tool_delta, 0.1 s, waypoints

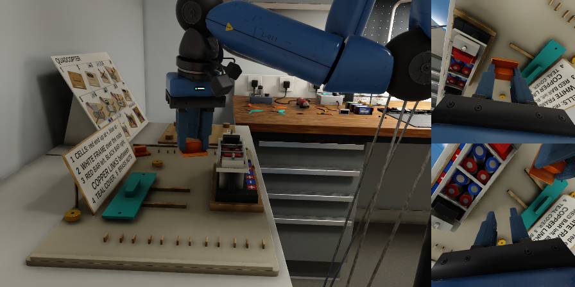R -34 188 707, -11 96 -25, -62 -26 -74, 27. L -37 175 596, -5 99 16, -95 0 -30, 31. Base. Camera 312, 1 29 96, 100 -3 0

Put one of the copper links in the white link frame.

R443489500503495470500 L478445492505500522469 B500500500
